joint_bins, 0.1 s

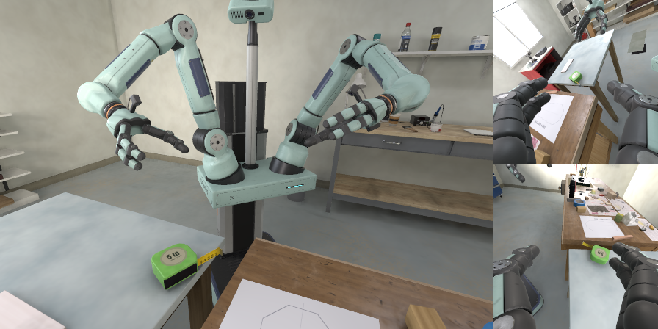R joints 75 -12 6 125 25 96 -75, 368 -431 211, 70 54 -47, 64 -77 7, 131, tips 0 -78 176, 15 76 178, -15 76 178. L joints -12 22 -3 102 35 78 -75, 537 -49 267, -6 -93 -35, -85 23 -47, 106, tips 0 68 177, 15 -60 178, -15 -60 178. Torso joints 431. Camera 1002 -450 395, -87 36 -34, 38 92 1

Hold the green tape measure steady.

123 136 140 117 123 113 151 169 128 139 129 128 119 129 128 119 129 124 129 130 129 129 117 120 149 128 126 128 128 131 128 128 131 128 128
